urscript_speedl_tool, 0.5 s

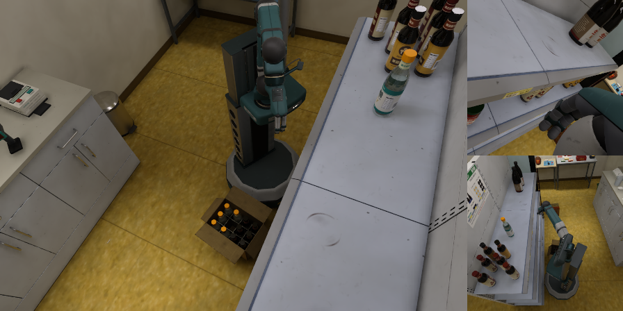R 77 803 631, 0 100 6, 0 6 -100, 54, tips 15 12 124, 21 81 125, 4 81 125. Base. Camera 2104, -8 85 53, 100 10 0

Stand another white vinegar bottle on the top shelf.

speedl(in_tool([0.000, 0.005, 0.088, 0.00, 0.00, 0.00]), a=5)
rq_move(111)
set_thumb([0.000, 0.000, 0.000])
set_index([0.000, 0.000, 0.000])
set_middle([0.000, 0.000, 0.000])
set_base([0.000, 0.000, 0.000])
